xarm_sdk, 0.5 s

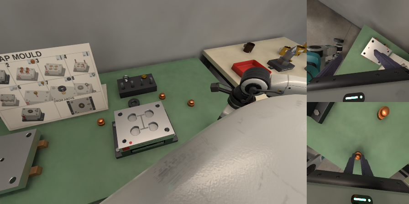R 201 -420 30, -1 0 -100, 26 -97 0, 23. L 370 330 271, 0 0 -100, 93 36 0, 128. Base. Head -34 50. Camera 133 -43 527, 53 -36 -77, -56 -83 0
right.set_servo_cartesian([201.3, -420.2, 29.8, 179.9, 0.3, 14.9])
right.set_gripper_position(150)
left.set_servo_cartesian([369.8, 330.4, 270.9, 179.8, 0.1, 111.3])
left.set_gripper_position(850)
base.move(0.0, 0.0, 0.0)
head.move(-34.3, 50.4)

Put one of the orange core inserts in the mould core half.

right.set_servo_cartesian([230.8, -400.8, 86.4, 179.9, 0.2, 24.8])
right.set_gripper_position(0)
head.move(-34.2, 50.4)
